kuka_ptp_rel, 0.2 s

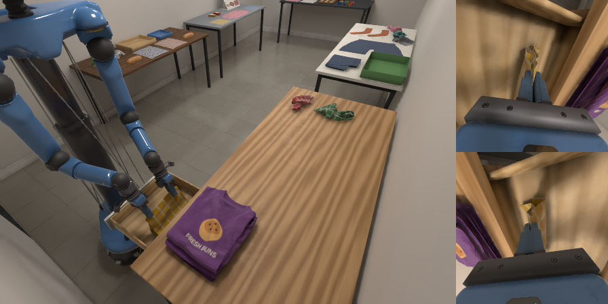R joints -18 1 86 -6 -62 -72, 515 -93 814, 43 5 -90, -90 -2 -43, 2. L joints -22 3 81 -9 -60 -63, 516 72 799, 43 -2 -90, 90 4 43, 7. Torso joints 767. Base. Camera 1211 -364 1798, -43 59 -68, 82 57 -4

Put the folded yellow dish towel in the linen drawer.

R: PTP_REL {A1 -0.94, A2 -2.55, A3 0.35, A4 -0.62, A5 2.77, A6 0.94}
R: GRIP(0.7)
L: PTP_REL {A1 -1.01, A2 -2.16, A3 0.40, A4 -0.92, A5 2.18, A6 1.60}
L: GRIP(4.4)
